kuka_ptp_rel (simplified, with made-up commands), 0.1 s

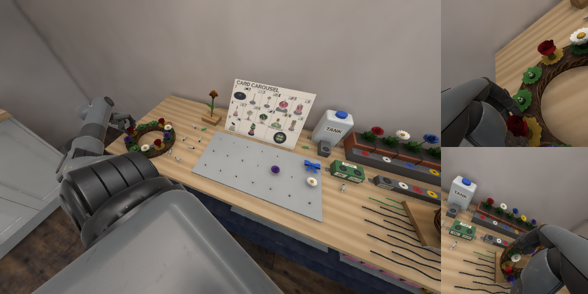R joints 30 79 2 127 74 -93 43, 519 -312 419, 0 0 -100, 100 0 0, 96, tips 17 -13 122, 29 106 123, 6 107 125, -18 107 121. L joints -23 55 50 56 72 -58 -38, 175 856 75, -1 3 -100, -85 -52 -1, 30, tips 17 -24 123, 26 -71 125, 6 -70 125, -14 -43 56. Torso joints 718. Base. Head 45 50. Camera 104 54 649, 46 46 -76, 71 -71 0

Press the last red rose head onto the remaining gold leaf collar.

R: PTP_REL {A1 -0.13, A2 0.00, A3 0.13, A4 0.03, A5 0.01, A6 0.01, A7 -0.02}
L: PTP_REL {A1 -0.07, A2 -0.03, A3 0.06, A4 0.09, A5 0.01, A6 -0.02, A7 0.02}
L: GRIP(17.0)
L: SET_thumb({thumb_x -1.0, thumb_y 12.1, thumb_z 3.5})
L: SET_index({index_x 0.5, index_y -6.6, index_z 1.5})
L: SET_middle({middle_x 0.0, middle_y -5.6, middle_z 2.0})
